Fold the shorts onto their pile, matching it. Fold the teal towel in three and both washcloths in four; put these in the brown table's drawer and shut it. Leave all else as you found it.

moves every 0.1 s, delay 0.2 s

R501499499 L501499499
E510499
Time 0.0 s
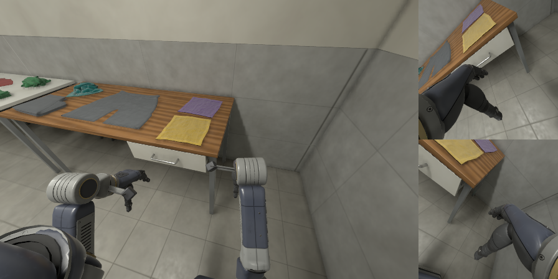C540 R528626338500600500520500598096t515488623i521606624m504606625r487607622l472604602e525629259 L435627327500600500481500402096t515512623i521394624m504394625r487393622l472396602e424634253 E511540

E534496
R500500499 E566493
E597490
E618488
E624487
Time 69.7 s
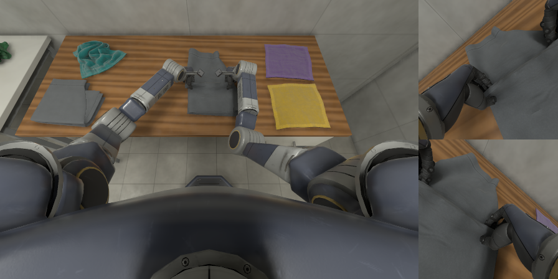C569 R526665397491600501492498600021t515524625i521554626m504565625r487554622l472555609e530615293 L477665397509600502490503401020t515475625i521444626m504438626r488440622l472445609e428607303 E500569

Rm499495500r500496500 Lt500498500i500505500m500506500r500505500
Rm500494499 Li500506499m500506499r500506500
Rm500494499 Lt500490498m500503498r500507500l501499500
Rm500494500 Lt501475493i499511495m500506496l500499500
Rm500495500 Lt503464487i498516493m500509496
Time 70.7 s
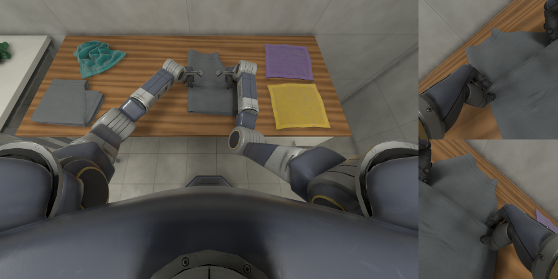C569 R526665397491600502491497600013t515525625i521551626m504555626r487548622l472549609e530615293 L477665397509600502490503401006t516468625i522448626m504446625r487450623l472451609e428607303 E500569

Lt503464484
Rt504533486i497479490m500492496
L499504498i498522490m501509496
Rt504533486m500491496
hold
hold
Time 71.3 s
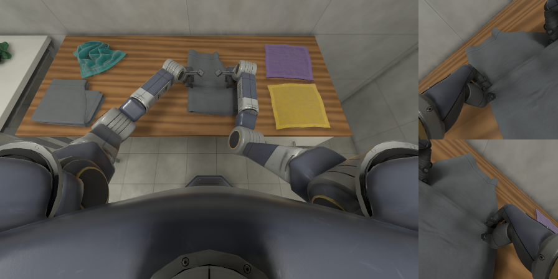C569 R526665397491600502491498600005t515531624i522551626m504553625r487549622l472549609e530615293 L477665397509600502490503401006t516468625i521448626m504447625r487452623l472451609e428607303 E500569

Rt504534486m501491496 Lr501501499
hold
hold
Rm501490496
hold
hold
Rm500490495
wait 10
R501497498501500500500 L499498498500500501500
R501489498 L499490498501500501500
R501480499502500500500 L500481498502500500500t503464484m500509496
R501472499503501500500 L500473498503500499500
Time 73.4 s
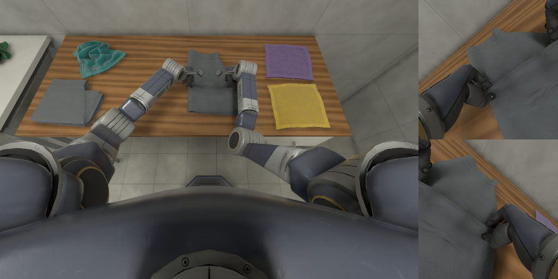C569 R526664396491600502491497600005t516532624i522551626m504552625r487549622l472549609e530615292 L476663397509600502490503401005t516468625i521448626m505447625r487451622l472451609e427607303 E500569

R500470498504500500500t503534485 L500470498503500500500
R500471497504500500500 L499471498503500500500
R501472498503500501500 L500471498503500500500m500509495
R501472499503500501500 L500472499503500500500e493493503
R501474499503500500500 L500474499503500500500e493493503
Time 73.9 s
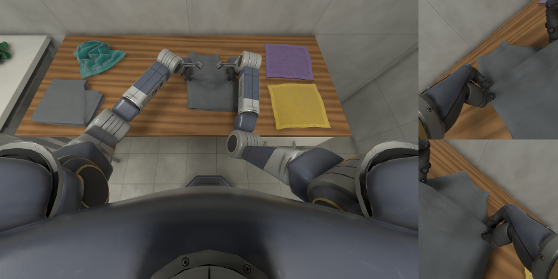C569 R526649396491599508492491599005t515532624i522551626m504552625r487549622l472549609e529616290 L476649396509599508490509401005t516467625i521448626m504448625r487451622l472451609e424606302 E500569

R500478499502500500500 L501478498503500500500e496495503
R500482499502500500500 L500483498t504464484m502509496
R501487499 L500487499501500499500
R501493498 L500492499
L501497499501500500500
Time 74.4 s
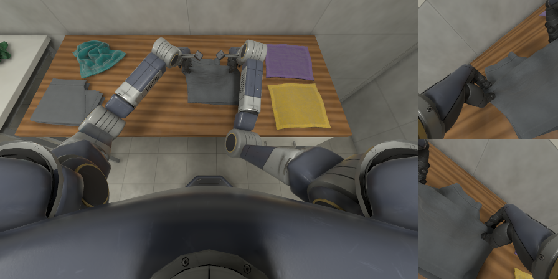C569 R526637396491599513492486599004t515532624i522551626m504552626r487549622l472549609e527615291 L476637396509599512491513401005t516467625i521448626m504448625r487451622l472451609e421604302 E500569

R501499499
hold
hold
hold
R500490498502500501500 L500490498501500500500
R500480498503500501500 L500480498502500500500
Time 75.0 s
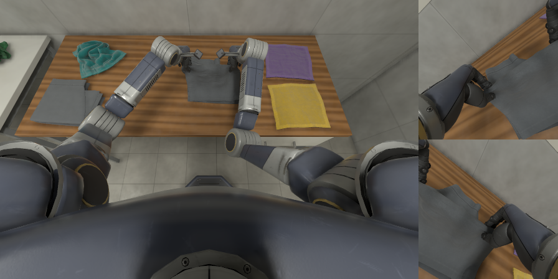C569 R526636396491599513492486599004t515532624i522551626m504552626r487549622l472549609e527615291 L476636396510599513491514401005t516467625i521448626m505448625r487451622l472451609e420604302 E500569

R501471497504500500500 L500471498504500500500
R501465497504500500500 L500465497504500500500
R500462497504500500500e493491507 L500462497504500500500e494489506
R501462497505500501500e492490508 L500462497505500499500e494488506
R501462497505500501500 L500462497505500499500e495489506
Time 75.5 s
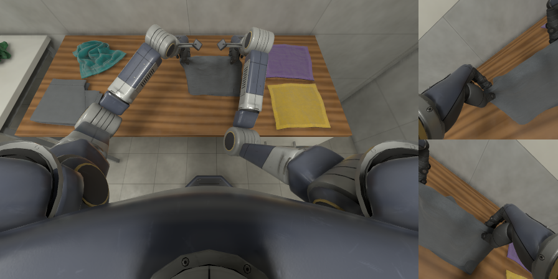C569 R526622396490598519492480598004t515532624i522551626m504552626r487549622l472549609e526613292 L476622396510598519491520402005t516467625i521448626m505448626r487451622l472451609e419602303 E500569

R500462497505500500500 L500462497505500500500t503464484e497488507
R500462497505500500500 L500462497505500500500e497487507
R501463497504500500500 L500463497504500500500e498487507
R501466497504499501500 L501466497504500499500e499488507
R501470498504499501500 L501471497504500499500e499489506
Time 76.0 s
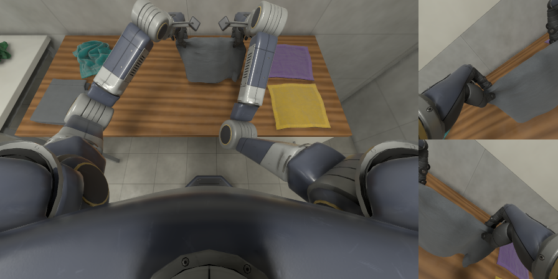C569 R526602395489595528493471595004t515532624i522551626m504552626r487549622l472549609e523608296 L476602395511595528491529405004t516467625i521448626m505447626r487451623l472451609e416595306 E500569

R501477498503500500500 L500477498503500500500e499491505
R501483498 L500482498502500500500e500492505
R501491498501500500500 L501491498
hold
L501499499
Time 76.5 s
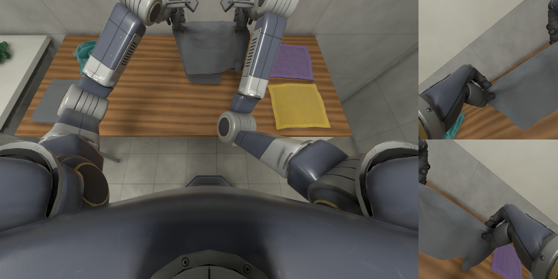C569 R526589395489594533492466594004t515532624i522551626m504552626r487548622l472549609e521603300 L476589395512594533491534406004t516467625i521448626m505447626r487451623l472451609e415590309 E500569

hold
hold
L500499498
hold
hold
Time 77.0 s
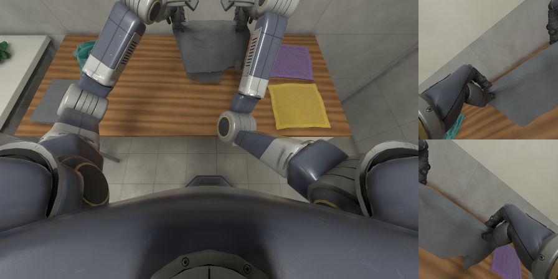C569 R526589395489594533492466594004t515532624i522551626m504552626r487548622l472549609e521603300 L476589395512594533491534406004t516467625i521448626m505447626r487451623l472451609e415589310 E500569

hold
R501499498
hold
hold
B500503500
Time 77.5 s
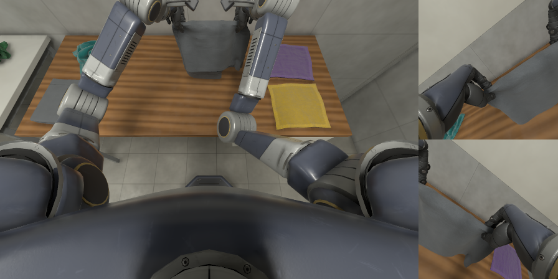C569 R526589394489594533492466594004t515532624i522551626m504552626r487548622l472549609e521603300 L476589395512594533491534406004t516467625i521448626m505447626r487451623l472451609e415589309 E500569

B500508500
B500513500
B499519500
B499525500
B499530500
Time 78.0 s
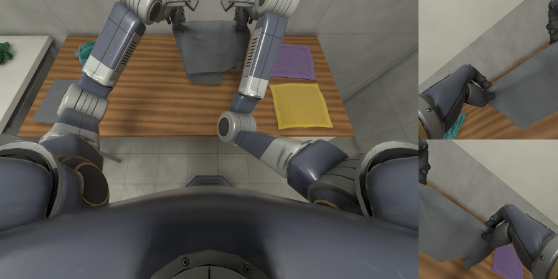C569 R526589394489594533492466594004t515532624i522551626m504552626r487548622l472549609e521603300 L476589395512594533491534406004t516467625i521448626m505447626r487451623l472451609e415589309 E500569

B499534500
B499538500
B499543500
B498547500
B498551499
